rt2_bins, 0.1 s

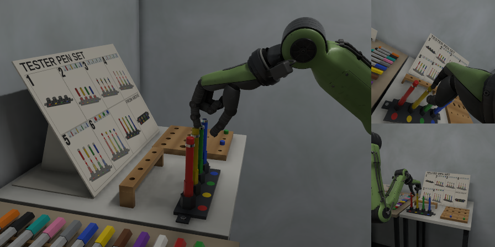R 429 -211 1009, 26 -4 -97, 96 -14 26, 10, tips 15 29 125, 15 65 125, 6 44 74, -10 40 66. Camera 269 366 1208, 31 -90 -31, -94 -34 3

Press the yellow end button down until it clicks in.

0 127 128 126 128 128 128 229 128 128 128 128 128 128 128 128 128 128 128 128
